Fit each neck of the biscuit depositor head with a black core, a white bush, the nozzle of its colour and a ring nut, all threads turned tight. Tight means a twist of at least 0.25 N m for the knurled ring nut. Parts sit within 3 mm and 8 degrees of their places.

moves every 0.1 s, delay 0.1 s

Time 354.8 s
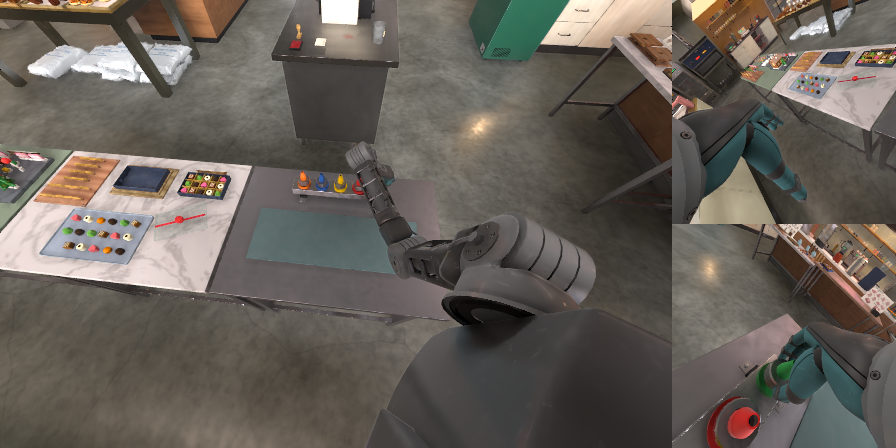C562 R542682396499600501597501524037t512520624i524572625m506571625r490543556e550645304 L378596220499600500587500451096t515512623i521394624m504394625r487393622e425599137 E440562

Rt505519496i499492498m500493498
R499499502500498499500t501504500i500498500m500498500
R499499502500494499500t500498500i500501500m500501500
R500500502500486500500t500496500i500503500m500503500
R499500502500469500500t500496500i500505500m500505500
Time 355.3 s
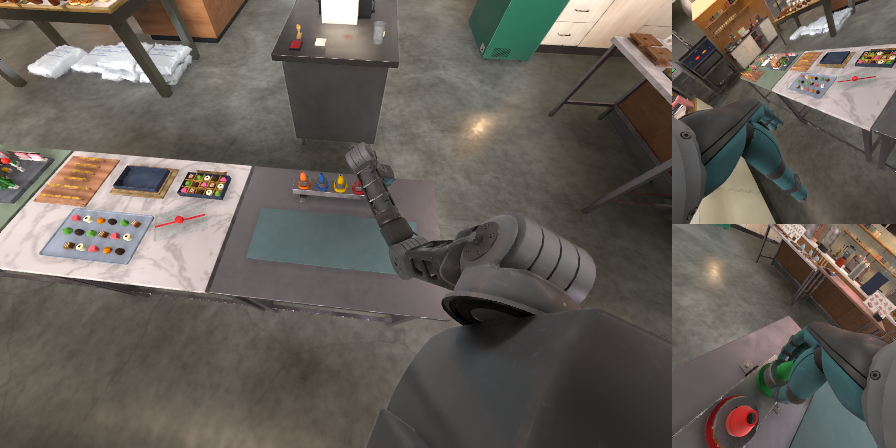C562 R542682397500600501595500530041t512517624i524574625m506573625r490543555e550645303 L378596220499600500587500451096t515512623i521394624m504394625r487393622e425599137 E440562

R500500501500453500500e547506477
R501500499500446500500i500502500
R500500500500445500500t501499500m500501500r500498504e561495482
R499499501500445501500t502500500m500501500r500499505
R499499500500444501500t502501500r500499505
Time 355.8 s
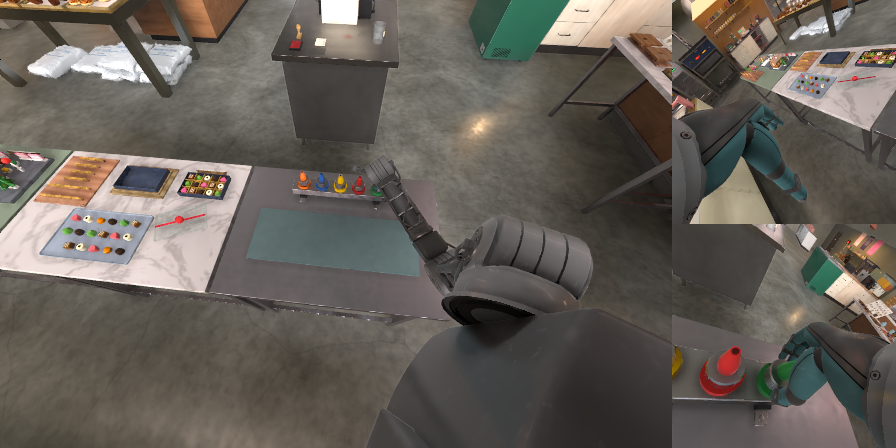C562 R541682397500600501537499593048t513514624i524578625m506577625r490542557e574646294 L378596220500600500587500451096t515512623i521394624m504394625r487393622e425599137 E440562

R500499500500445501500r500499506
R500499501500447501500t501501500r500499505e557463518
R500499501500449501500i500501500r500499504
R500499501500452500500r500499502
R500500501500454500500e521465532
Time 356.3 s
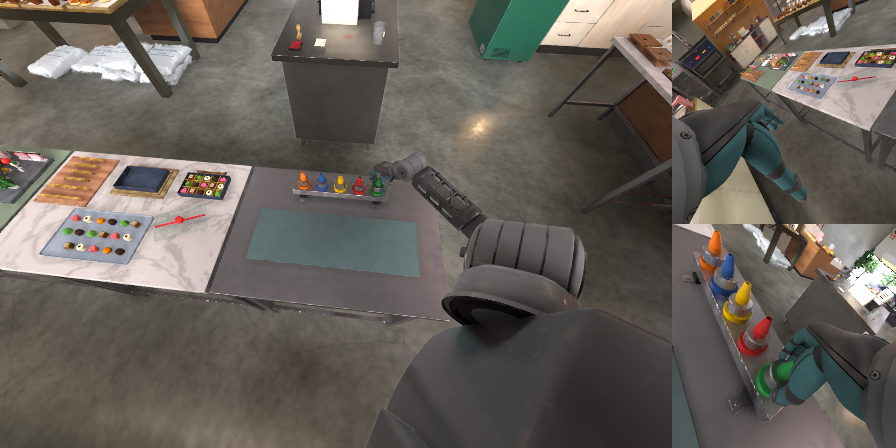C562 R541682397500600501443499582048t515515624i524578625m506578625r490541565e604630300 L378596220500600500587500451096t515512623i521394624m504394625r487393622e425599137 E440562

R500500501500455501500
R500500500499455501500
R500500500499452500500
R499499501500448500500
R498499501500446501500
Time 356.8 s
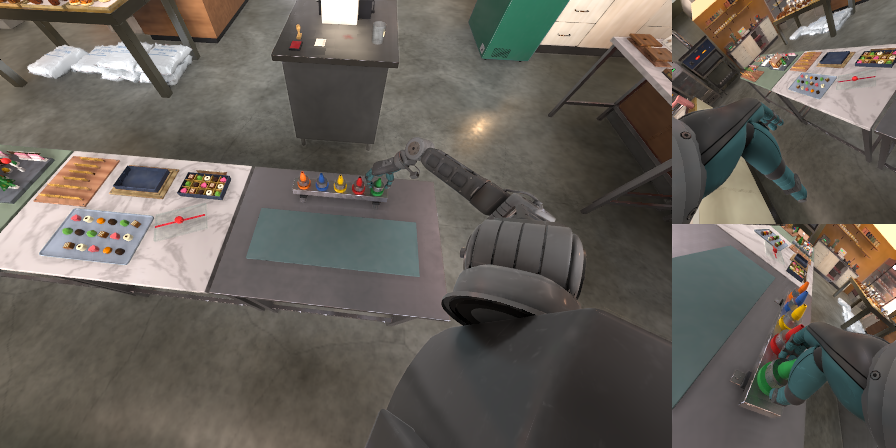C562 R541683396500600502400500509048t515515624i524578625m506578625r490540566e607617317 L378596220499600500587500451096t515512623i521394624m504394625r488393622e425599137 E440562

R499500500499445500500
R500500500500445500500
R500499501500447500500
R501499500500464499500
R501499500
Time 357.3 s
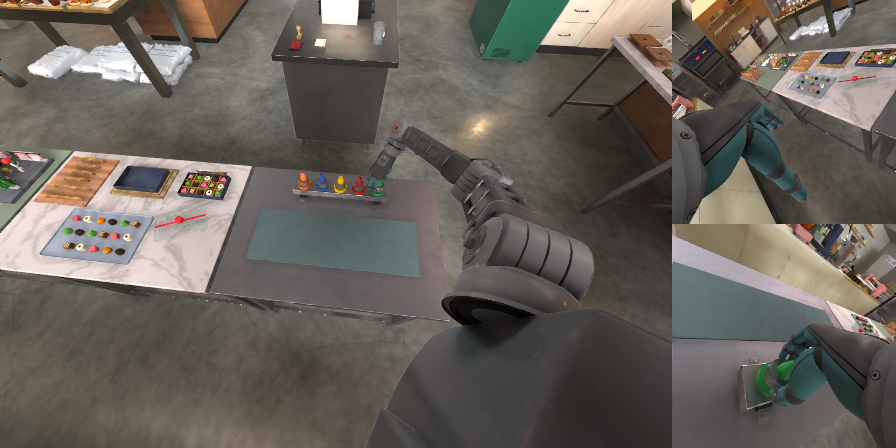C562 R541683397498600502436500423048t515515624i524578625m506578625r490540566e587611337 L378596220499600500587500451096t515512623i521394624m504394625r487393622e425599137 E440562

hold
hold
R498500501500500500500
R499500500
Rt500505500i500495500m500495500
